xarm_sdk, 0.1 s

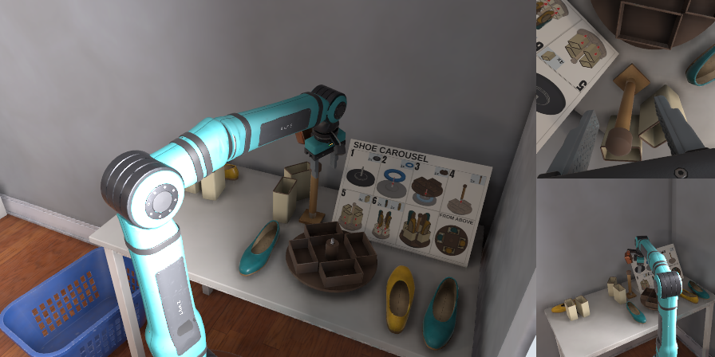R 533 -274 252, 20 -2 -98, -70 70 -16, 58. Camera -598 -334 925, 83 17 -53, 20 -98 0
arm.set_servo_cartesian([533.0, -273.9, 251.7, -171.0, 7.1, -134.1])
arm.set_gripper_position(450)

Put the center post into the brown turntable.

arm.set_servo_cartesian([594.8, -251.5, 269.1, -177.7, 1.1, -118.4])
